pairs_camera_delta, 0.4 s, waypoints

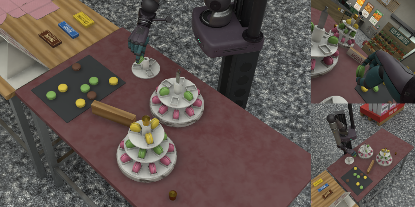R -69 -199 1875, -10 87 48, -32 43 -84, 23, tips 15 20 124, 15 72 125, 6 45 62, -10 43 56, -22 42 51. Base. Camera 1439, 1 -66 -75

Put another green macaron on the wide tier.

position x=+120 y=+47 z=-38 rotation rx=+1.4 ry=+14.8 rz=-26.3 grip=-16 thumb thumb_x=+1 thumb_y=+12 thumb_z=-2 index index_x=+1 index_y=-12 index_z=-2 middle middle_x=+0 middle_y=+0 middle_z=+0 ring ring_x=+0 ring_y=+0 ring_z=+0 little little_x=+0 little_y=+0 little_z=+0 | base forward=+0 left=+0 turn_left=+0.0
